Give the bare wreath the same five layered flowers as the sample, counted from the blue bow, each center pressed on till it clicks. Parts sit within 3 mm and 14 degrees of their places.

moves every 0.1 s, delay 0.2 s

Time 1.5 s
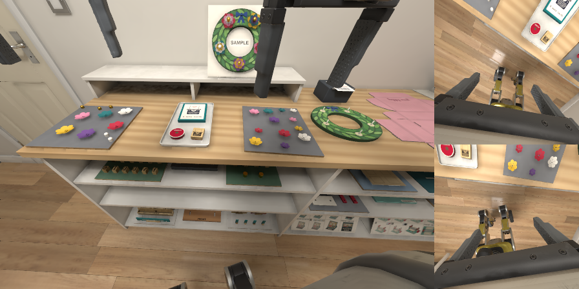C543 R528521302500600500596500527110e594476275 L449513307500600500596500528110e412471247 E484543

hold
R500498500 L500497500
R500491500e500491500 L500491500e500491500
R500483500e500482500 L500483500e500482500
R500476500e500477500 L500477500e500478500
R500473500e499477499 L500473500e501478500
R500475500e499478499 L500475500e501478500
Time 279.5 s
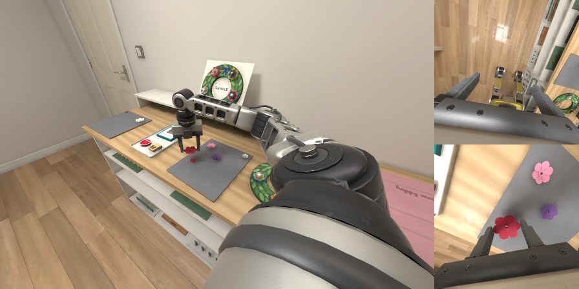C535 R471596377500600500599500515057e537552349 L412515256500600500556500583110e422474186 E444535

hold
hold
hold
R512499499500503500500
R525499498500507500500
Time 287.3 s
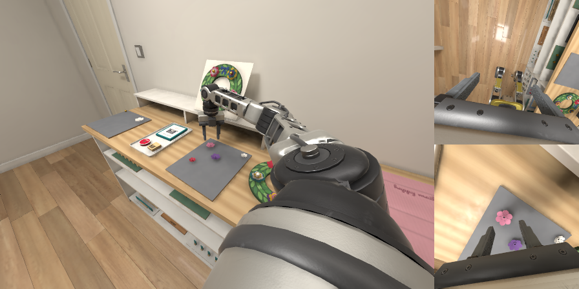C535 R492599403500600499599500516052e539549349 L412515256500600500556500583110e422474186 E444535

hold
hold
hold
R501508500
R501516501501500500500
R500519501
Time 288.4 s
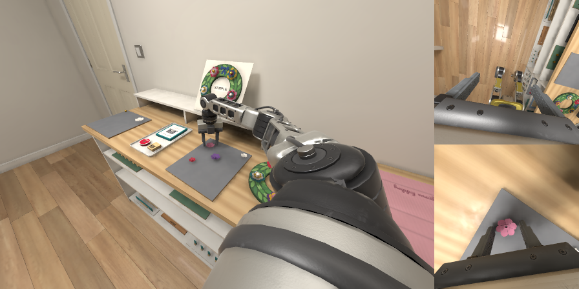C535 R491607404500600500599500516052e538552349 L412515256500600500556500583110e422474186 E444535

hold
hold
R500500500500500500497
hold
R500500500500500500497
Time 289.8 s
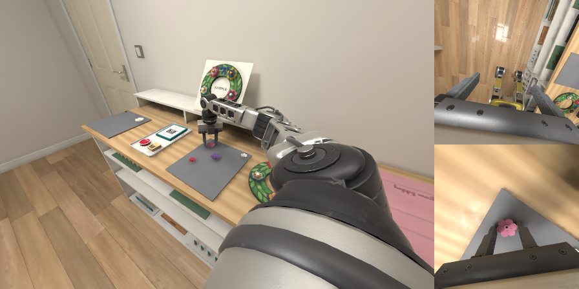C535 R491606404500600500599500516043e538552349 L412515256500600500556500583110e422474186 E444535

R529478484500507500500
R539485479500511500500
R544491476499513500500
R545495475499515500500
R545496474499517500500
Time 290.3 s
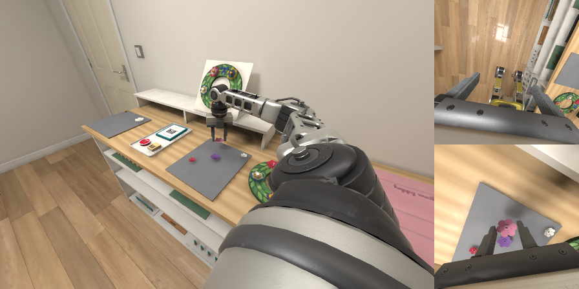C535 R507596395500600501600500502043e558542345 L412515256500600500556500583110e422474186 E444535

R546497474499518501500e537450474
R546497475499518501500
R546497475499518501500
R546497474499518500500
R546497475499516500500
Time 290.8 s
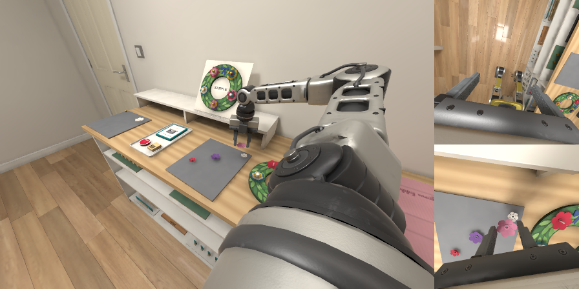C535 R531594382499600500595501470043e577517330 L412515256500600500556500583110e422474186 E444535

R545498475499514500500
R542502477499512500500
R538506479500510500500
R528511485500506500500
R516513491
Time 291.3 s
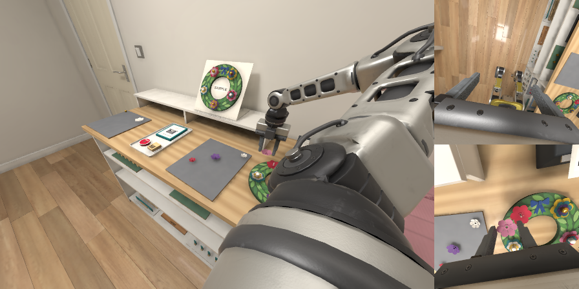C535 R554595369499600500585501447043e585504314 L412515256500600500556500583110e422474186 E444535

R507509496
R502503499499500499500
hold
hold
hold
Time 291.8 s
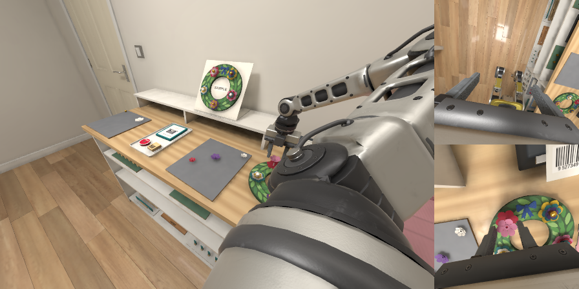C535 R558598366500600499584500445043e586504313 L412515256500600500556500583110e422474186 E444535

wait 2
R500506500
R501511500
R501512500
R500510500
R500510500
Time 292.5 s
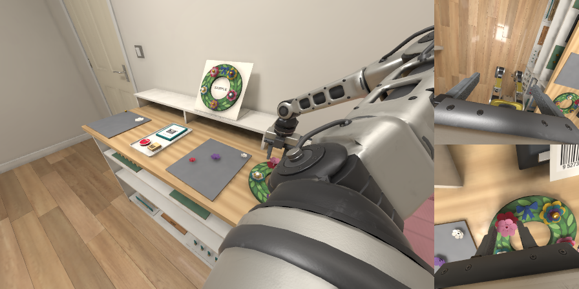C535 R559602366500600499584500445043e586505314 L412515256500600500556500583110e422474186 E444535

R500509500
R500506500
hold
R500500500501500500500
hold
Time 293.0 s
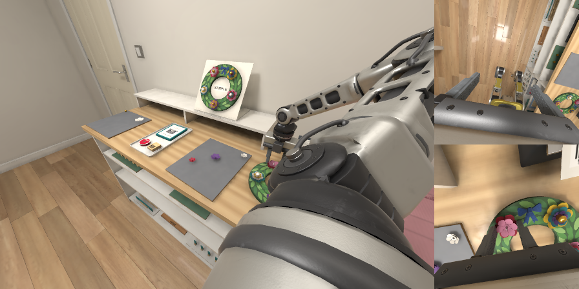C535 R559605366500600499584500445043e585506316 L412515256500600500556500583110e422474186 E444535

hold
hold
R500500500500500500507
hold
hold
hold
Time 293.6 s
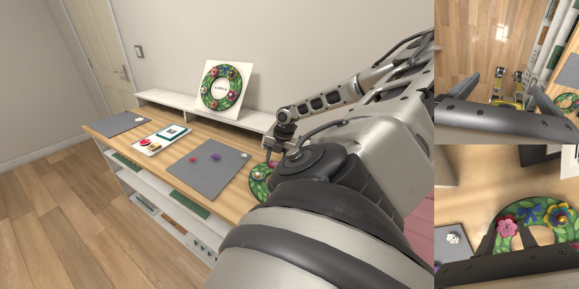C535 R559605366500600500584500445050e585506316 L412515256500600500556500583110e422474186 E444535

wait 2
R499489501
R497478502500501500497
R484475509500502500500
R469479518499504500497
R460488524499506500500
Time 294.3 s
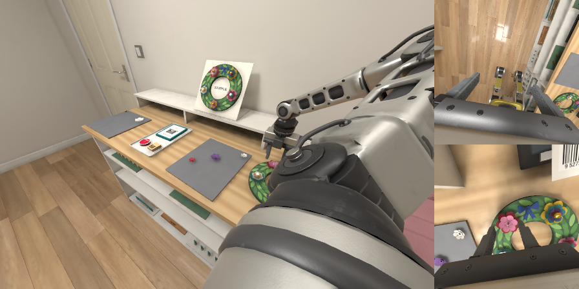C535 R556598368500600500583501444047e585504315 L412515256500600500556500583110e422474186 E444535

R458495526500508500497e487521529
R458502525500508500500
R460507523501508500497
R472513516
R485515509
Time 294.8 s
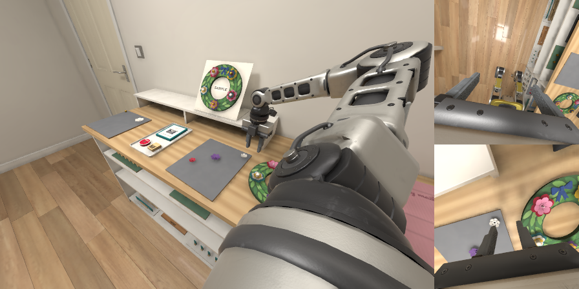C535 R534596381500600500574500433038e577515330 L412516256500600500556500583110e422474186 E444535

R494510504500500500500
hold
hold
hold
hold
R501508500
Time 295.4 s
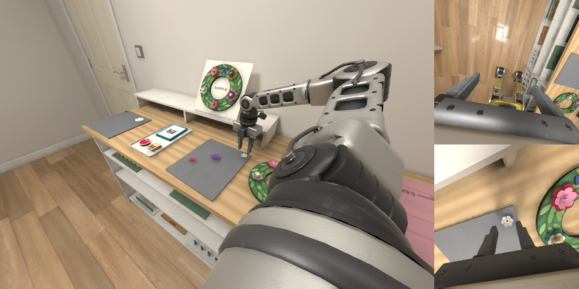C535 R530600384500600500573500432038e575520333 L412516256500600500556500583110e422474186 E444535

R501516500501500501500
R500519499
R500515499
R500509500
hold
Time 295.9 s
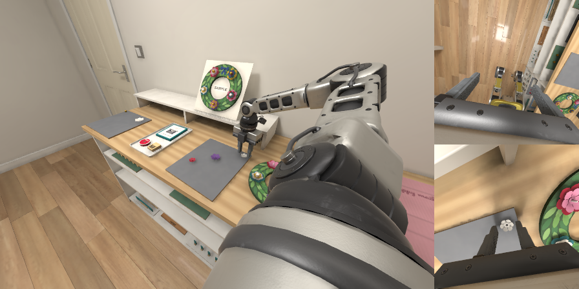C535 R530607383499600500573501432038e574522334 L412516256500600500556500583110e422474186 E444535

hold
R500500500500500500497
hold
hold
R500500500500500500497
hold
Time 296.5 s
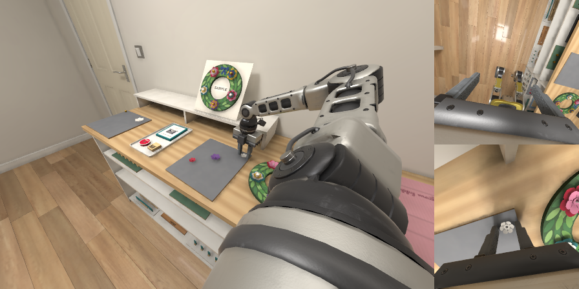C535 R530608383499600500574501432035e574522335 L412516256500600500556500583110e422474186 E444535

R500500500500500500497
hold
R500500500500500500497
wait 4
R501488500
R503477498
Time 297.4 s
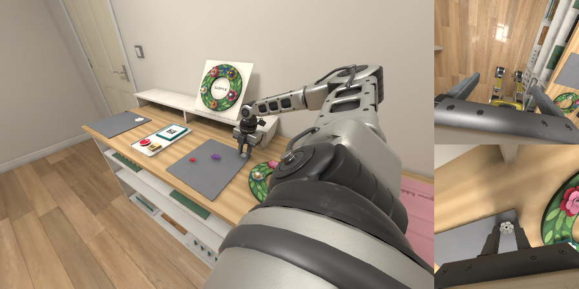C535 R530608383499600500574501432029e574522335 L412516256500600500556500583110e422474186 E444535

R515472491500498500500
R528474483500496500500
R538480477500494500500
R542488474499493499500
R543496474499493499500
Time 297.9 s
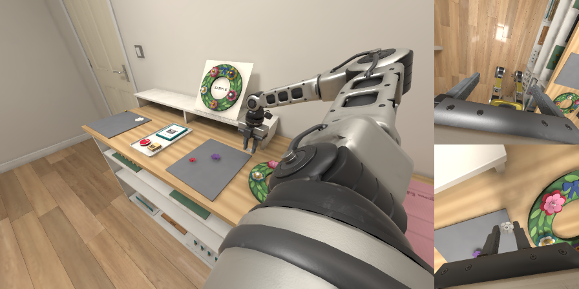C535 R536597380499600501575501434029e578513328 L412516256500600500556500583110e422474186 E444535

R540502476499493500500
R529509482499495500500
R516513490
R507510496
hold
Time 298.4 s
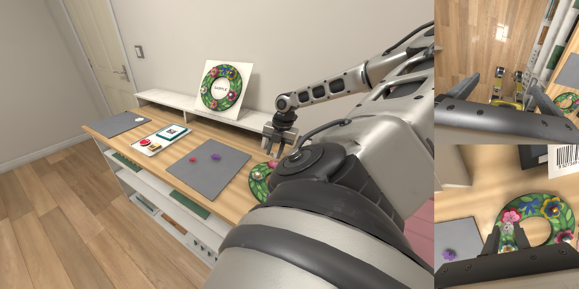C535 R558597367500600500583500444029e586503313 L412516256500600500556500583110e422474186 E444535

hold
hold
hold
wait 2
R500505501
R499509501
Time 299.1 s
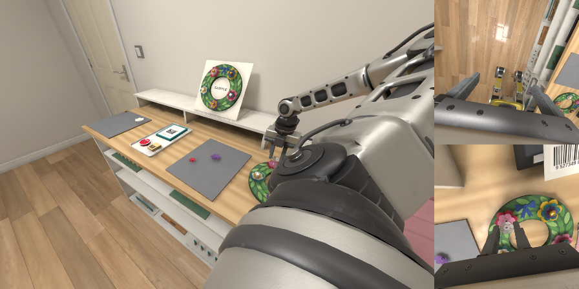C535 R559599366500600499583500444029e586503313 L412516256500600500556500583110e422474186 E444535

R500510500
R500509500
R500508500
R500507500
R500505500
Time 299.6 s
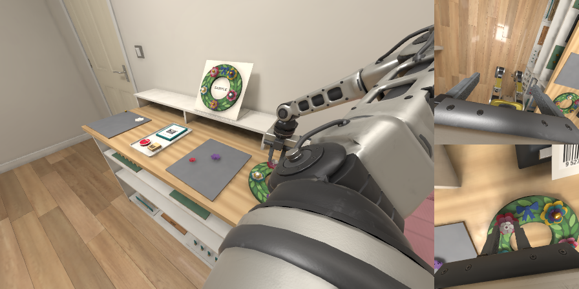C535 R558603366500600499583500444029e585505315 L412516256500600500556500583110e422474186 E444535

hold
hold
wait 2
R500500500500500500507
hold
hold
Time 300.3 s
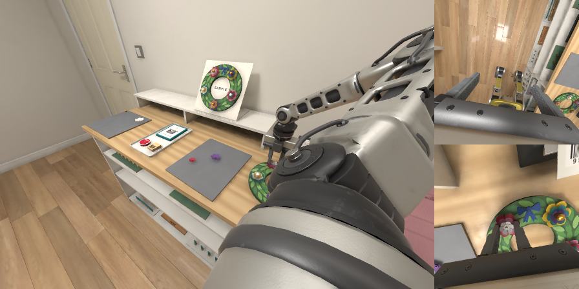C535 R559605366500600499583500444029e585505316 L412516256500600500556500583110e422474186 E444535

hold
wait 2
R499488500
R495477502500499500497
R481477508501495500500
R466485514500491500497
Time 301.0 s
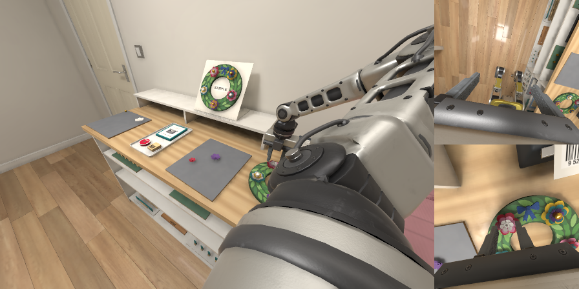C535 R558601366500600500583499444035e585505315 L412516256500600500556500583110e422474186 E444535

R457494517500488500500
R457499518500486500497e490521525
R466500514500487500500
R477500510500491501497
R488500505501495501500
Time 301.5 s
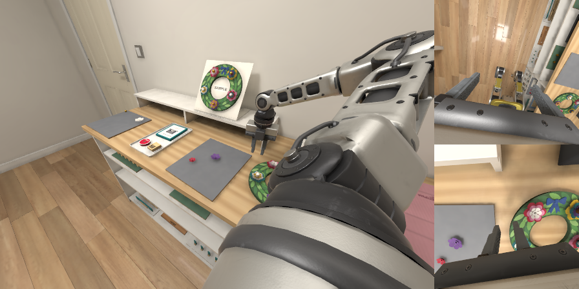C535 R538595375500600500593500464027e581511325 L412515256500600500556500583110e422474186 E444535

hold
hold
hold
B502500500
B505500500
B509500500
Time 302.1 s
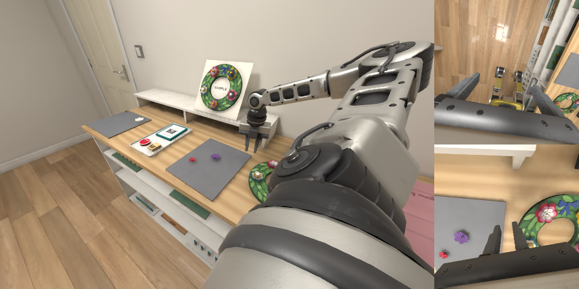C535 R535595376500600501595501468024e579512326 L412515256500600500556500583110e422474186 E444535

B514500500
B519500500
B524500500
B529500500
B534500500
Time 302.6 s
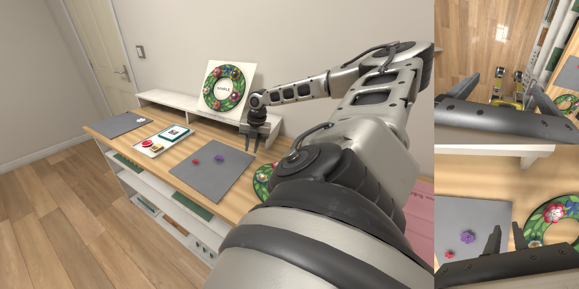C535 R535595376499600501595501468024e578512327 L412515256500600500556500583110e421474187 E444535

B538500500
B542500500
B546500500
B550500500
B553500500
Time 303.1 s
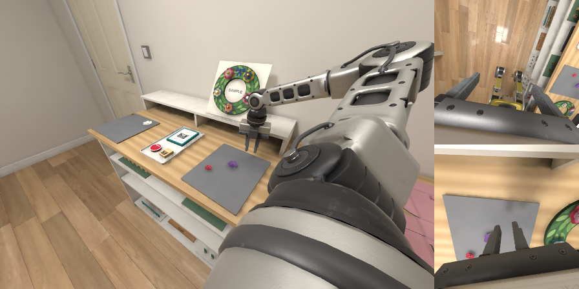C535 R535595376499600501595501468024e577512328 L412515256500600500556500583110e420474188 E444535

B557500500
B560500500
B563500500
B565500500
B568500500
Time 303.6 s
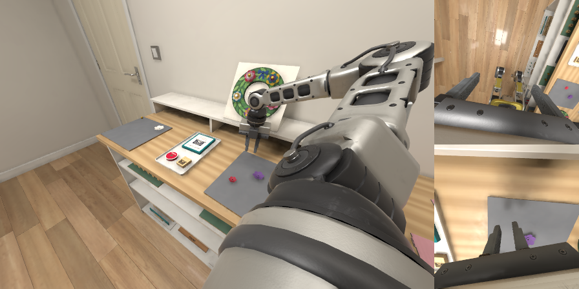C535 R535595376499600501595501468024e577512328 L412515256500600500556500583110e419474188 E444535

B570500500
B572500500
B573500500
B574500500
B575500500
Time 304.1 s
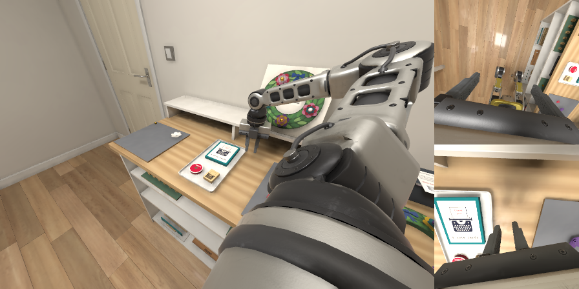C535 R535595376499600501595501468024e576512328 L412515256500600500556500583110e419474188 E444535

B575500500
B575500500
B575500500
B575500500
B574500500
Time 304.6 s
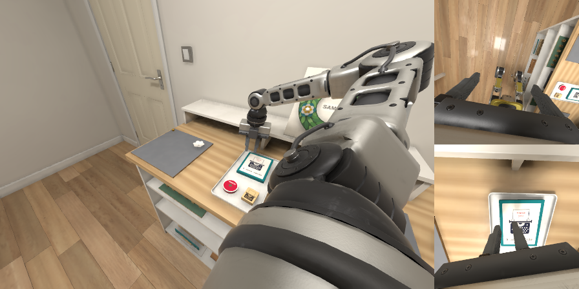C535 R535595376499600501595501468024e576512329 L412515256500600500556500583110e419474188 E444535

B573500500
B572500500
B570500500
B567500500
B565500501
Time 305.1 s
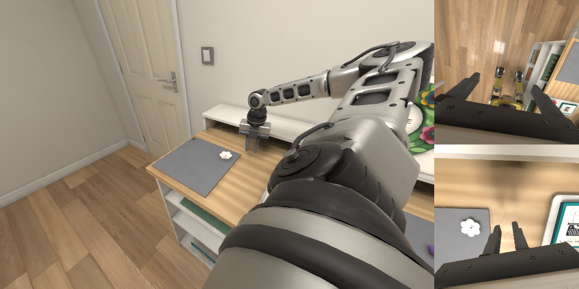C535 R535595376499600501595501468024e577512328 L412515256500600500556500583110e419474188 E444535

B562500501
B559500500
B556500499
B553500500
B549500500
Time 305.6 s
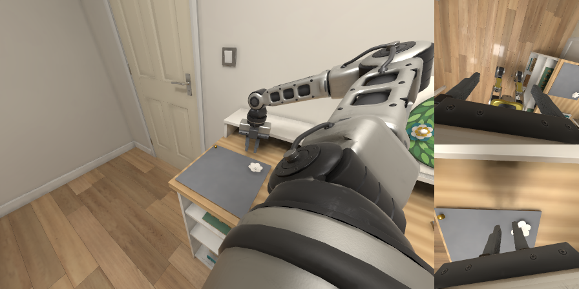C535 R535595376500600501595501468024e577512328 L412515256500600500556500583110e420474188 E444535

B545500500
B541500500
B537500500
B533500500
B528500500
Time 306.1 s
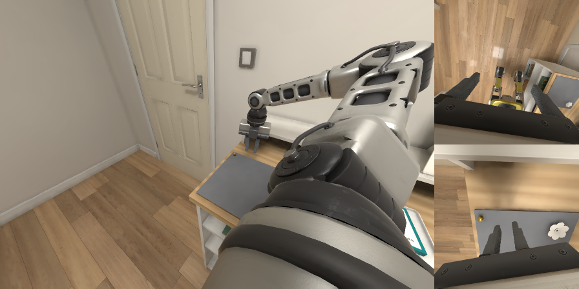C535 R535595376500600501595501468024e578512327 L412515256500600500556500583110e421474187 E444535

B523500500
B518500500
B513500500
B508500500
B504500500
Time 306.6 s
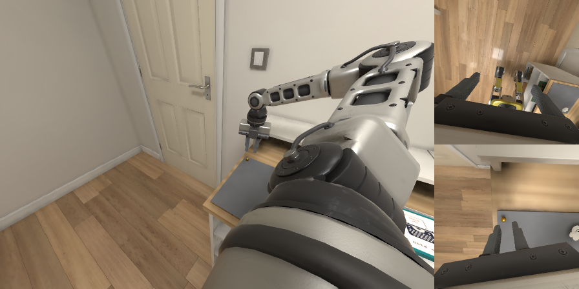C535 R535595376500600501595501468024e579512326 L412515256500600500556500583110e422474186 E444535

hold
hold
R500510499
R499519498
R499521498499500500500
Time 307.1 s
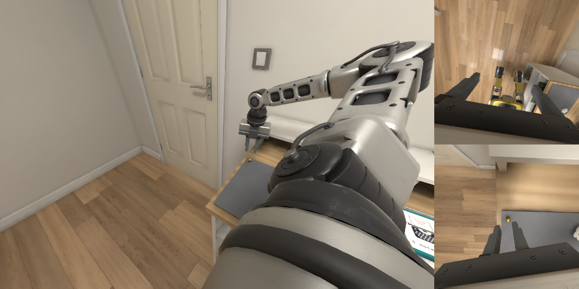C535 R535595376499600501595501468024e580512326 L412515256500600500556500583110e422474186 E444535

R499518499
R500516499
R500514500
R500509500
hold
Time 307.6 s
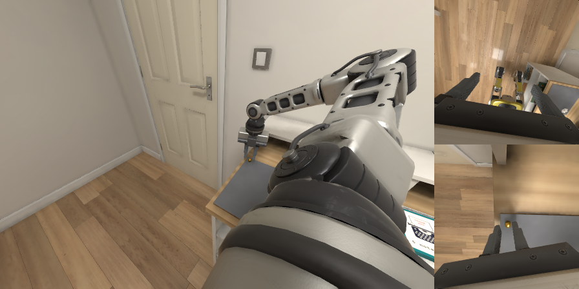C535 R535605375499600500595500468024e578515329 L412515256500600500556500583110e422474186 E444535

hold
R500499500500500500476
hold
R500500500
hold
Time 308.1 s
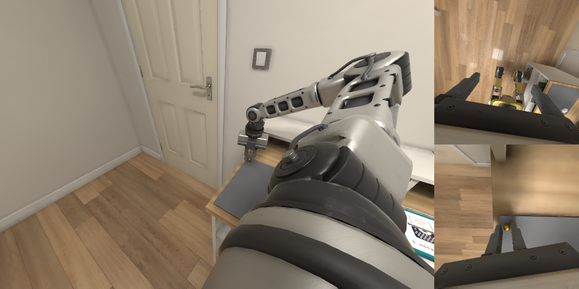C535 R535607375499600500595500467013e578516330 L412515256500600500556500583110e422474186 E444535

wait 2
R500492500
R500483500
R500475500
R500473500
R500476500
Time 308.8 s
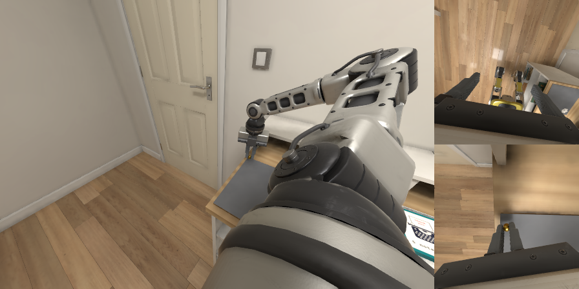C535 R535601375499600500595501467013e579514328 L412515256500600500556500583110e422474186 E444535

R500482500
R500491500
hold
hold
R500500501
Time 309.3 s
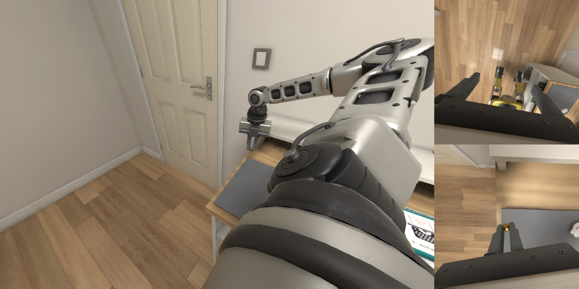C535 R535593375499600500595500467013e580511326 L412515256500600500556500583110e422474186 E444535

B498500500
R500500500 B493500500
B488500500
B483500500
B478500500
B473500500
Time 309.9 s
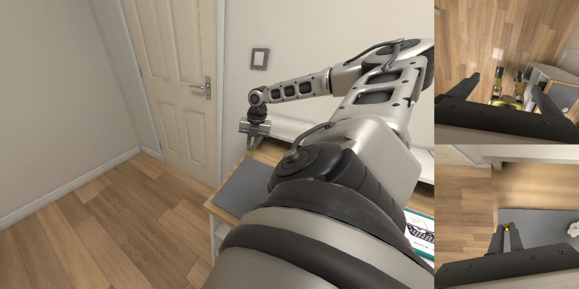C535 R535593375500600500595500467013e579511326 L412515256500600500556500583110e421474187 E444535

B468500501
B464500501
B460500500
B456500500
B452500500
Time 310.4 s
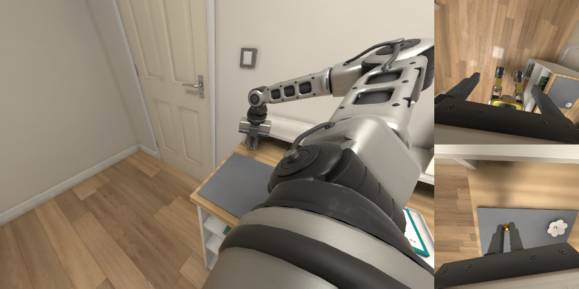C535 R535593375500600500595500467013e580511326 L412515256500600500556500583110e422474186 E444535

B448500501
B444500501
B441500501
B438500500
B435500500
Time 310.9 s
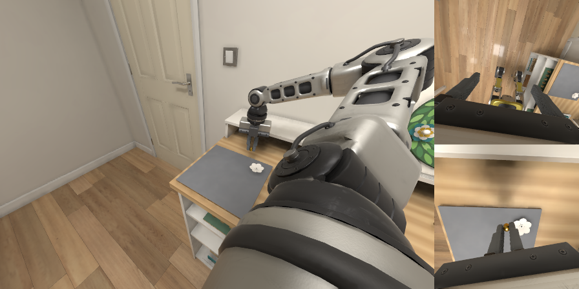C535 R535593375500600500595500467013e580511326 L412515256500600500556500583110e422474186 E444535

B433500501
B431500501
B429500501
B427500500
B426500500
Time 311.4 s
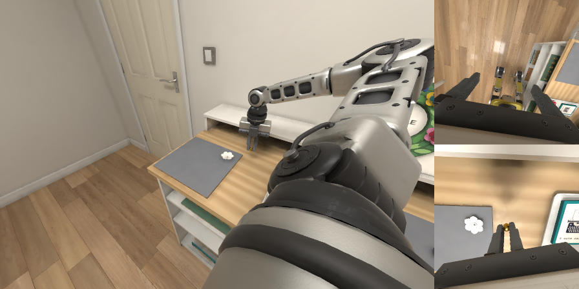C535 R535593375500600500595500467013e577511328 L412515256500600500556500583110e419474188 E444535

B426500501
B425500501
B425500501
B425500500
B425500501
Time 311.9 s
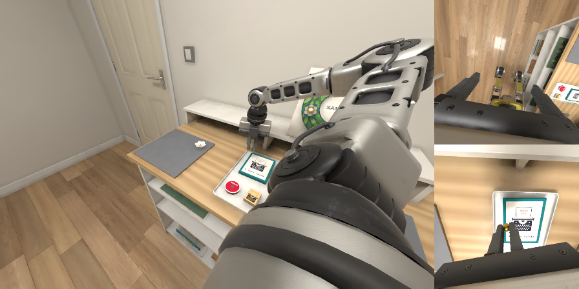C535 R535593375499600500595500467013e580511326 L412515256500600500556500583110e422474186 E444535

B425500501
B427500501
B429500500
B431500500
B432500501
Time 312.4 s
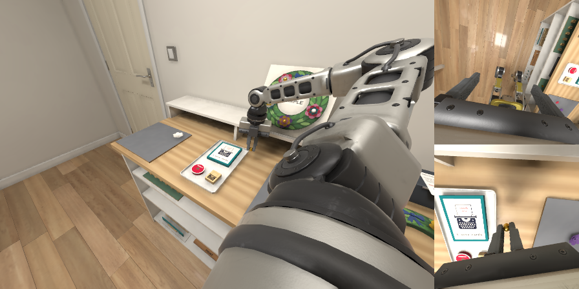C535 R535593375499600500595501467013e577511328 L412515256500600500556500583110e419474188 E444535

B434500501
B437500501
B441500500
B444500500
B447500500
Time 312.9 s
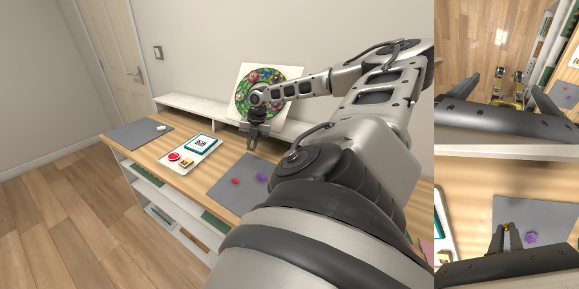C535 R535593375499600500595501467013e580511326 L412515256500600500556500583110e422474186 E444535

B451500501
B455500501
B459500500
B463500500
B468500500
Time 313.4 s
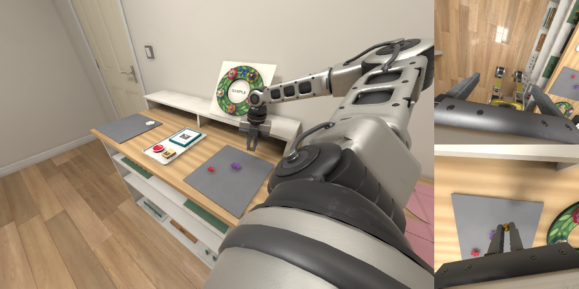C535 R535593375499600500595501467013e578511327 L412515256500600500556500583110e420474187 E444535

B473500501
B477500500
B482500500
B487500500
B492500500
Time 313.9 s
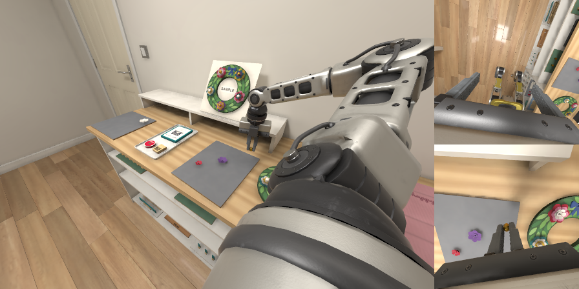C535 R535593375499600500595501467013e580511326 L412515256500600500556500583110e422474186 E444535

hold
hold
hold
hold
hold
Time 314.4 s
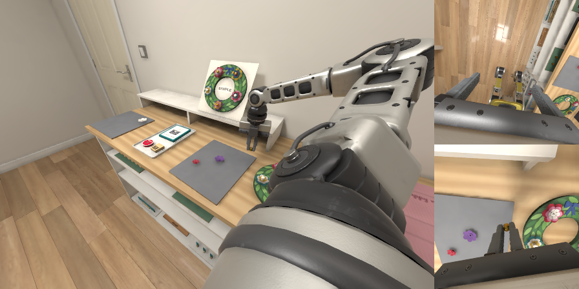C535 R535593375499600500595500467013e580511326 L412515256500600500556500583110e422474186 E444535

R511500494
R523499488
R535498483500501500500
R542499479
R545503477500501500500
